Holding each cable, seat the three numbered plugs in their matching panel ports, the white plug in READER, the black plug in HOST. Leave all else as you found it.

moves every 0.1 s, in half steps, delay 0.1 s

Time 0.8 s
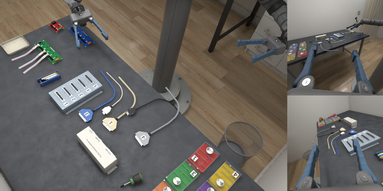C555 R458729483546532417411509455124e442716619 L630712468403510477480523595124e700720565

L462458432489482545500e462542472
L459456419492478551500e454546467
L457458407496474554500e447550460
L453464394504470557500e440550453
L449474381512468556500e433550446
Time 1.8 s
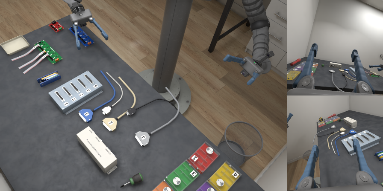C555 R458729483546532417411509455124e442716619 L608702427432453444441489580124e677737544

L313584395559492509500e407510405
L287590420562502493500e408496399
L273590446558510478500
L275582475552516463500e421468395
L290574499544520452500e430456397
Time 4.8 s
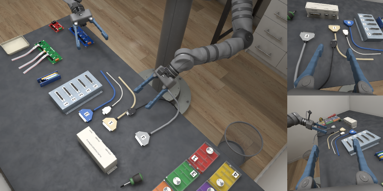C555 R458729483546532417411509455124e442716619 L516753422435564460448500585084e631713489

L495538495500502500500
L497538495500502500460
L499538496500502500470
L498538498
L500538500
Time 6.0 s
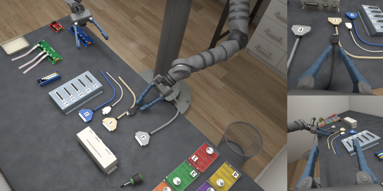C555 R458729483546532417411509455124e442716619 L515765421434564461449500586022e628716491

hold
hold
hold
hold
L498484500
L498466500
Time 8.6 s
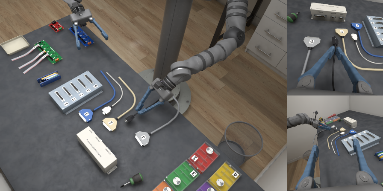C555 R458729483546532417411509455124e442716619 L513757407436564458445500584003e621709487

L498522475500482500500
L499520480500482500500
L499520482500482500500
L499520482498480500500
L498520484498480500500
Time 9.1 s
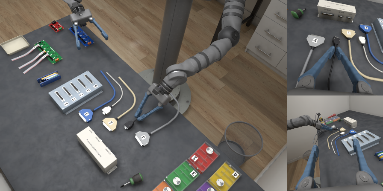C555 R458729483546532417411509455124e442716619 L512762403441564451436499577003e615710488

L498518484500482500500
L500516484500484500500
L500512488500488500500
hold
hold
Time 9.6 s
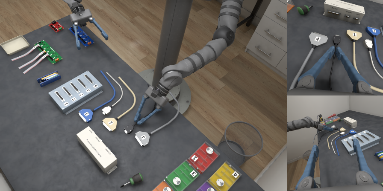C555 R458729483546532417411509455124e442716619 L512765400447564444427500569003e610712490

hold
hold
L500502500500500500523
hold
hold
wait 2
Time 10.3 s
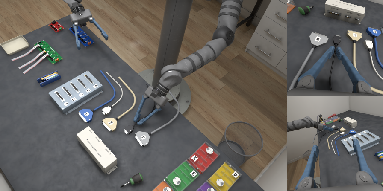C555 R458729483546532417411509455124e442716619 L512765400447564444427500568013e609712490

hold
L505494495
L503470496
L503452496
L498442500
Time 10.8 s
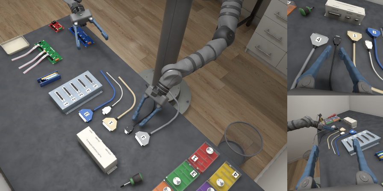C555 R458729483546532417411509455124e442716619 L512763399448564444427500568026e610712489

L500456500
L500474500
hold
hold
hold
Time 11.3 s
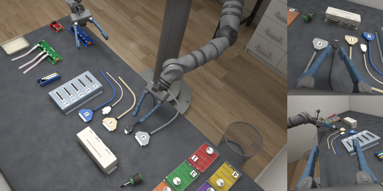C555 R458729483546532417411509455124e442716619 L512756399448564444427500568026e612709488

hold
R500500498500500502500
R503502496497498506500
R507504495496494512500
R509506491493490519500e491496491
R512506488490488527500e486492486
R516508484487484536500e483492481
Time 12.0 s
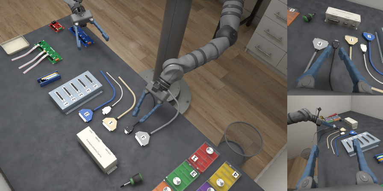C555 R459730482546533418413501451124e442716619 L512756399448564444427500568026e612709488

R521510481485480544500e481492477
R523512479482476552500e478490474
R526514478479472558500e474488470
R526516476474468565500e472484468
R528516474473464571500e471482465
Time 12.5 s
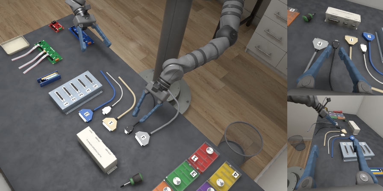C555 R463732478547539421427466440124e438714614 L512756399448564444427500568026e612709488

R528516474470460576500e469480461
R528516474467456584500e468476459
R526518474462452589500e468472459
R526518474462446593500e466470457
R524516475459442597500e466466455
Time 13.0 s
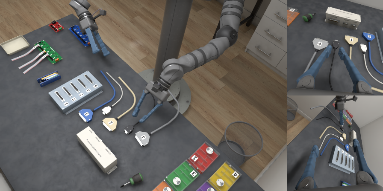C555 R469736473545547424481422440124e432710606 L512756399448564444427500568026e612709488

R520516477459438601500e466462455
R515516478456436605500e466456455
R513514480456432609500e468454455
R509512481455428611500e468450457
R505510482455426613500e470446457
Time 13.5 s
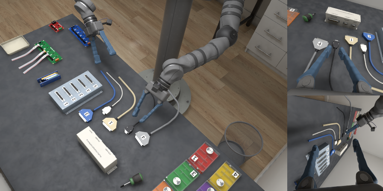C555 R473739468540556428563426477124e425702596 L512756399448564444427500568026e612709488

R500510486455424615500e472442459
R496508487455422615500
R491506491457420615500
R487504492461418615500
R483502493463418616500
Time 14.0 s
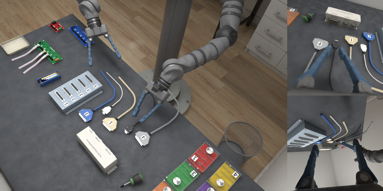C555 R473741465531562428592499539124e419690588 L512756399448564444427500568026e612709488

R481498495463418614500
R476498498465418612500
R473496502469420611500
R471494504472422607500
R469492505475424603500
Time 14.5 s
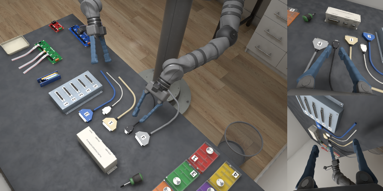C555 R468741464521565427527568568124e416677583 L512756399448564444427500568026e612709488

R467492507477426600500
R466492509480430596500e497434493
R468492511482434592500e498440498
R468490513483438586500e502446502
R468490513486442581500e501450504
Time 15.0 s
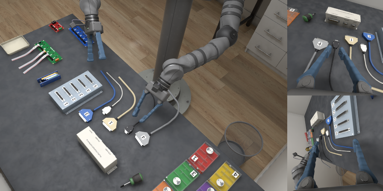C555 R461739466513565425443567548124e415663581 L512756399448564444427500568026e612709488

R468490513489446575500e503454505
R470490514492450570500e503458505
R474492514493456562500e505460507
R476492515494460554500e505466507
R478492513495466548500
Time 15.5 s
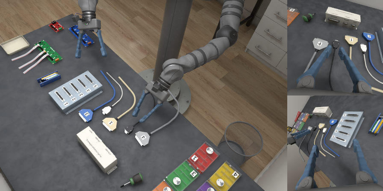C555 R455737469508564424405529515124e415654582 L512756399447564444427500568026e612709488

R480494509496470540500
R485494508497476534500
R487498508498482526500e503486505
R491498507499488518500e501492504
R495498503499492510500
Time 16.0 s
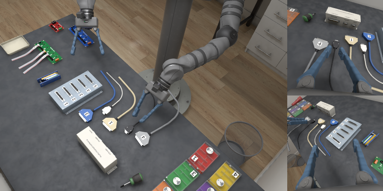C555 R451736471506564424400503495124e416648583 L512756399448564444427500568026e612709488

hold
hold
hold
L482494524507502493500
L465490547512504486500
L450484567517506482500
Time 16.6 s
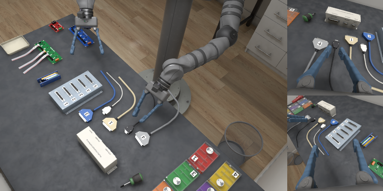C555 R451736471506564423400500493124e416648584 L512756400448565444427500568026e612709488

L447486573519506481500
L454488566519506483500
L462490553515506484500
L477494533510504489500
hold
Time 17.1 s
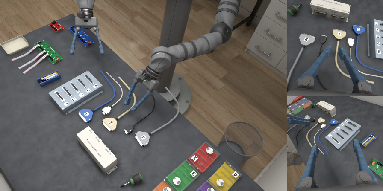C555 R451736471506564423400500493124e416648584 L502753413454577455430500571026e602704487

hold
hold
L498498500
hold
L496508497
L493526493
